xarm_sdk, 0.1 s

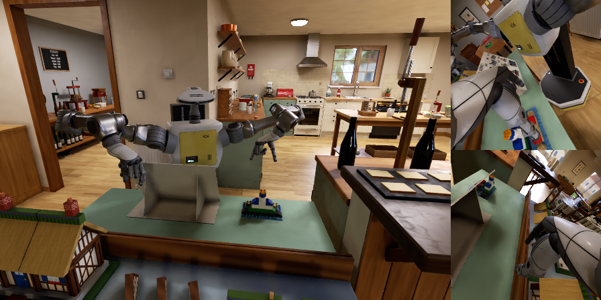R 463 -358 259, -2 -1 -100, 71 70 -2, 34, tips 13 16 134, 16 86 135, 7 47 80, -11 43 71. L 373 269 233, 1 0 -100, 50 86 0, 73, tips 9 10 133, 17 -112 134, 7 -47 80, -11 -44 71. Base. Camera 1336 -342 637, -88 37 -30, 38 92 0
right.set_servo_cartesian([462.8, -357.6, 259.1, -178.6, -0.2, 134.5])
right.set_gripper_position(280)
right.move_thumb(12.9, 15.8, 133.9)
right.move_index(16.1, 85.6, 135.2)
right.move_middle(6.9, 46.6, 79.9)
right.move_ring(-10.7, 43.4, 71.5)
left.set_servo_cartesian([372.9, 268.8, 233.4, 179.9, 0.5, 149.8])
left.set_gripper_position(601)
left.move_thumb(8.8, 10.0, 133.0)
left.move_index(16.8, -111.9, 134.4)
left.move_middle(6.5, -47.0, 80.1)
left.move_ring(-10.7, -43.6, 71.2)
base.move(0.0, 0.0, 0.0)

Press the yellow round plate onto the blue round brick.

right.set_servo_cartesian([462.7, -357.5, 259.1, -178.6, -0.2, 134.5])
right.move_thumb(12.7, 15.9, 133.9)
right.move_index(16.1, 86.4, 135.7)
right.move_middle(6.8, 46.6, 79.9)
right.move_ring(-10.5, 43.2, 71.0)
left.set_servo_cartesian([366.5, 272.2, 235.6, 180.1, 0.1, 149.8])
left.move_thumb(8.8, 9.9, 132.9)
left.move_index(16.4, -111.5, 134.7)
left.move_middle(6.5, -47.0, 80.2)
left.move_ring(-10.6, -43.6, 71.3)
base.move(0.1, 0.0, 0.0)
